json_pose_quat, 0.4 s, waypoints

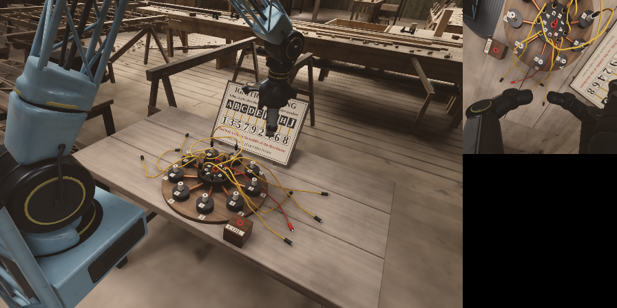R 656 -219 1187, 8 4 -100, 92 39 8, 23, tips 0 -24 158, 30 124 157, 0 22 160, -30 125 157. Base. Camera -121 -454 1621, 75 35 -56, 46 -88 6
{"arm": {"position": [0.656, -0.219, 1.187], "rotation": [0.021, 0.552, 0.833, 0.036], "gripper": 0.023, "thumb": [0.000, -0.024, 0.158], "index": [0.030, 0.124, 0.157], "middle": [0.000, 0.022, 0.160], "ring": [-0.030, 0.125, 0.157]}, "base": [0.000, 0.000, 0.000]}

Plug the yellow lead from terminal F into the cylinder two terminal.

{"arm": {"position": [0.565, -0.326, 1.130], "rotation": [0.031, 0.706, 0.707, 0.030], "gripper": 0.024, "index": [0.030, 0.125, 0.157], "ring": [-0.030, 0.125, 0.156]}}
